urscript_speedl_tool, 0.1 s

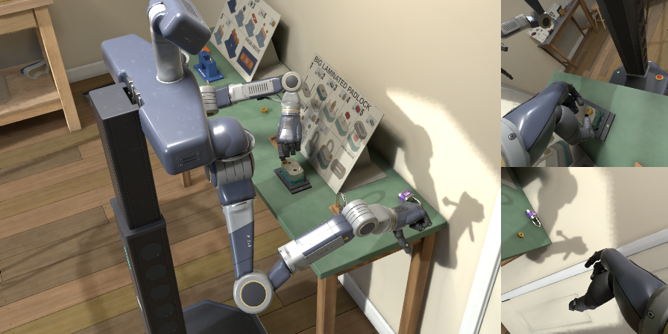R 371 1176 1106, 51 86 -5, 63 -33 70, 53, tips 15 -2 125, 15 89 123, 6 43 75, -10 40 66, -22 39 60. L 49 1264 1557, 2 100 0, 18 0 98, 14, tips 17 -26 106, 17 -68 108, 7 -43 74, -10 -40 66, -22 -39 59. Base. Camera 1346, -3 64 77, 100 5 0

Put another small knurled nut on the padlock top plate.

speedl(in_tool([0.177, 0.106, 0.071, 0.41, 0.36, 0.16]), a=5) # right
rq_move(150) # right
set_thumb([0.000, 0.029, -0.055]) # right
set_index([0.011, -0.064, -0.070]) # right
set_middle([0.000, 0.000, 0.000]) # right
set_ring([0.000, 0.000, 0.000]) # right
set_little([0.000, 0.000, 0.000]) # right
speedl(in_tool([0.050, 0.185, -0.078, -0.05, -0.33, -0.85]), a=5) # left
rq_move(216) # left
set_thumb([0.000, 0.000, 0.000]) # left
set_index([0.000, 0.000, 0.000]) # left
set_middle([0.000, 0.000, 0.000]) # left
set_ring([0.000, 0.000, 0.000]) # left
set_little([0.000, 0.000, 0.000]) # left
set_base([0.000, 0.000, 0.00])
